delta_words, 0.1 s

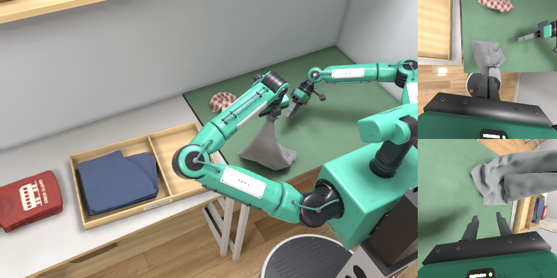R 402 1256 1210, -47 75 -46, -53 -66 -54, 42. L 253 1024 970, 11 97 23, 93 -18 31, 2. Base. Camera 2166, 2 76 64, 100 -3 0

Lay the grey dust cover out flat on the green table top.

R left 10 down 6 near 10 tipaway 4 ccw 3 tipright 2 L right 0 tipaway 0 open 1 B500500500
